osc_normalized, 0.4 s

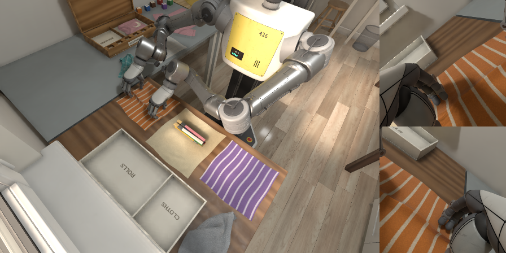R 481 -401 24, 3 0 -100, 100 -6 3, 58, tips 13 14 134, 25 88 135, 7 89 136, -12 89 132. L 495 -216 24, 3 0 -100, -100 6 -3, 51, tips 13 -17 135, 25 -85 136, 6 -85 136, -11 -85 131. Base. Camera 881 251 774, -46 -32 -83, -64 77 6

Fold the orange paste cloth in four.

[0.014, -0.006, -0.009, -0.005, -0.011, 0.000, -0.14, 0.000, 0.000, 0.000, 0.000, 0.000, 0.000, 0.000, 0.000, 0.000, 0.000, 0.000, 0.000, 0.003, 0.002, -0.006, 0.000, 0.000, 0.000, -0.13, 0.000, 0.000, 0.000, 0.000, 0.000, 0.000, 0.000, 0.000, 0.000, 0.000, 0.000, 0.000, 0.000, 0.000, 0.000]
